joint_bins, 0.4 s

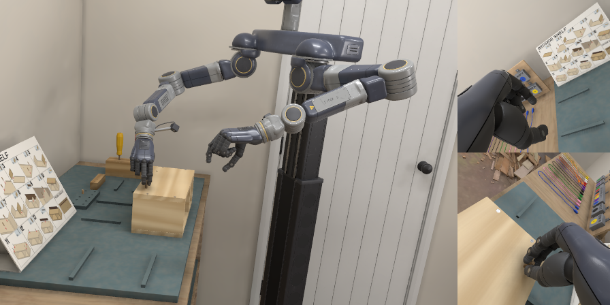R joints 27 68 -100 71 91 -41 -32, 523 -17 187, -2 -1 -100, 36 93 -1, 0, tips 15 41 125, 24 55 125, 6 55 125, -10 40 63, -21 39 57. L joints 98 95 -118 118 45 -2 36, 441 313 346, 40 -14 -91, -86 30 -42, 22, tips 15 -21 124, 15 -73 125, 7 -43 74, -10 -40 66, -21 -39 59. Torso joints 825. Base. Camera 1006 1330 678, -49 -84 -25, -87 48 10

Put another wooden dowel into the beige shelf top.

128 128 128 129 128 128 129 52 128 120 129 128 136 128 128 134 129 128 128 130 128 128 129 129 128 128 128 128 128 128 59 128 128 128 128 128 128 128 128 128 128 128 128 128 128 128 128 128 128 128
